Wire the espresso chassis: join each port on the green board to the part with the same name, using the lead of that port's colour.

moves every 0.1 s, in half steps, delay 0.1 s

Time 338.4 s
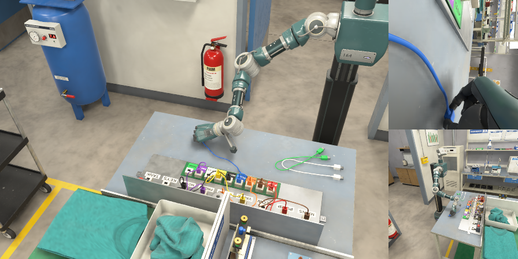C543 R489793558473566570407500464006t515532623i516562624m507543569r490541561l479540555e547730607

Rm500501498r500501498l500501499
Rl500501499
R503486500t501508498i501493498
R506464495t502513496i502488496m500501499r499501499
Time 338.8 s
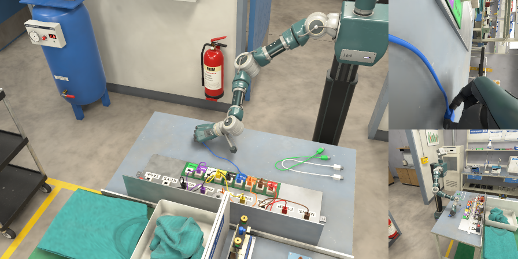C543 R489793557473566570407500464006t515532624i516562625m507544566r490541559l479540553e547730607

R511430479t502514495i502486495m500501498r499501498l500501499
R518398463496500498500t501514495i502485495m500501498l500501498
R524378449489502497500t501514496m500500498r500501498
R527372443483502493500t501515495i502484494e480466481
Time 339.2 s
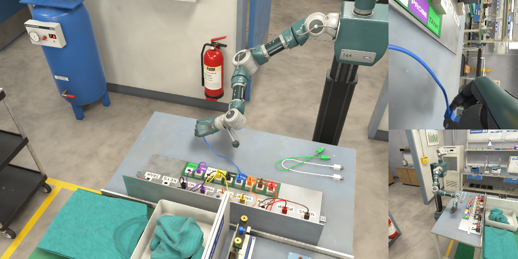C543 R491775550474569568406500465005t515533623i516561625m507545564r490542557l478541552e544725607

R532378437476504492500t502519494i503481493
R530382432472504490500t503522492i504478491
R534386427468504488500t503524491i505477490
R534388424465504488500i505476490
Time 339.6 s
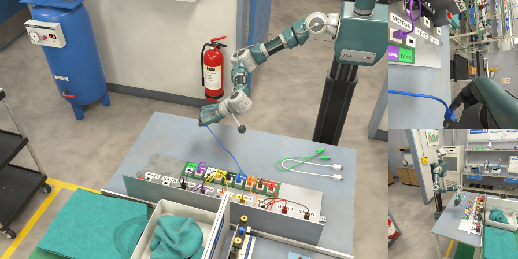C543 R497754538480580556406500467004t515533624i516560624m507545563r490543556l478541551e542722602

R538394420462504488500
R538398417458506486500
R540402416457506485500
R541408412454508485500
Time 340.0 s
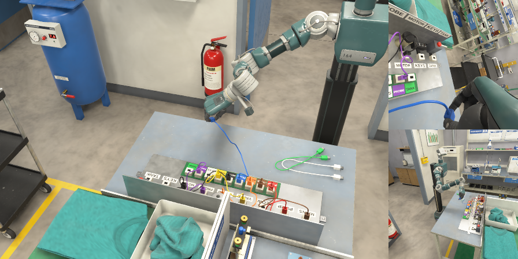C543 R504734520489594533405500470004t515533624i515560625m507545563r490543556l478541551e543720589

R544414409450508486500e516486431
R549422405447508486500
R552432402444510486500
R555448397443512487500
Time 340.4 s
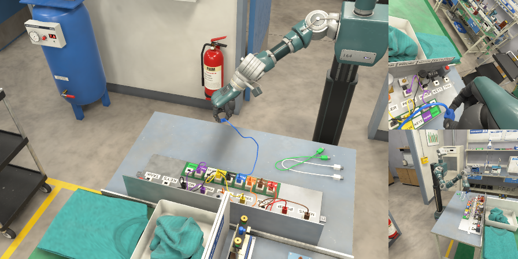C543 R513717499501600499403500476004t515533624i516560625m507545563r490543556l478541551e546717575

R558472397442514490500
R562504401444516491500t503526489i505475489
R560542417454518493500t503528488i505474488
R554582435465522497500t503529487i505472487
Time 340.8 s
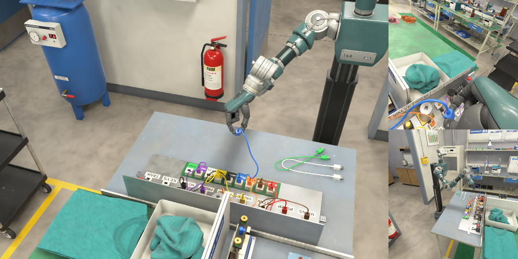C543 R525714476506591460401500486004t515533624i516560625m507545563r490543556l478541551e555722563

R548610454475526499500e553574511
R545626470480530499500t504530487i505471486e554572518
R544630477484532501500t505529487i504470485e557566516
R545632475487532501500e562558506
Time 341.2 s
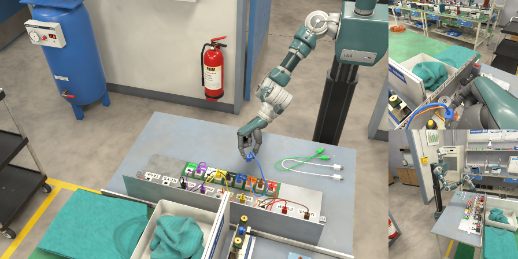C543 R534736467497583445400500505003t513534623i517560625m507545563r490543556l478541551e566736564

R550628469486532502500
R555622459484534503500
R555610456487530504500
R545592460491520502500e540500470
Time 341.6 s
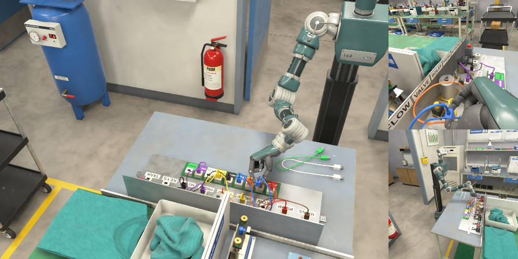C543 R545765458481577439405500530003t513534623i517560625m507545563r490543556l478541551e585748561

R528570472494510503500e510490478
R509548486t507529487e501492489
R504528496499502499500e505496493
R503510500
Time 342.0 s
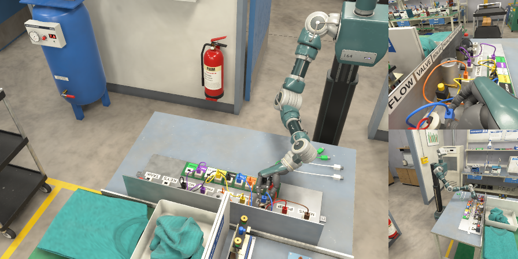C543 R548775454477575438406499534003t514534623i517560625m507545563r490543556l478541551e586747558

R504502502500500500500t505531486
R503498500
hold
hold
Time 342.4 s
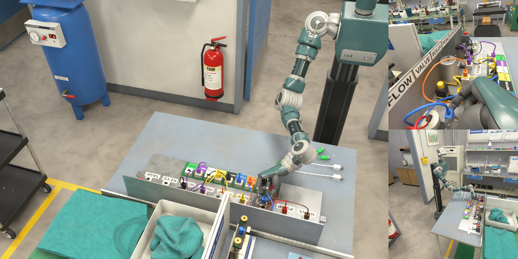C543 R548776454477575438406500534003t513534623i517560625m507545563r490543556l478541551e587747558

R499500499499508499500t506532486i505469485
R496504496496514496500t506532485i505468484
R496510493496518493500
R497514494497518494500
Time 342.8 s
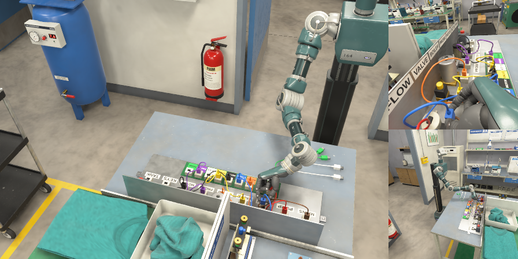C543 R547777453475574438408502540003t513535623i516561625m507545563r490543556l478541551e588746556

R497514497497512497500
R500512500
R500506503
R503504503
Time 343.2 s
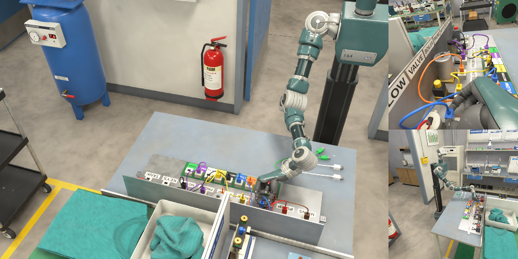C543 R546780453472574439412505546003t513535623i516561625m507545563r490543556l478541551e590744553

R507502505
R510500508
R511498509
R511500509
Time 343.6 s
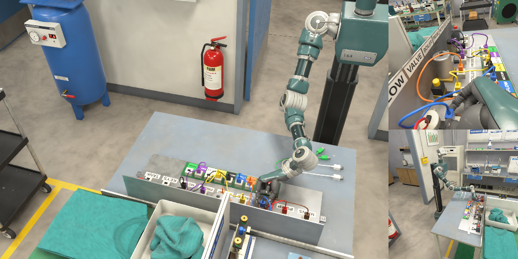C543 R547780453472574439411505546003t513535623i516561625m507545563r490543556l478541551e590745553

R511500509
R511500509
R506498503
R499498499
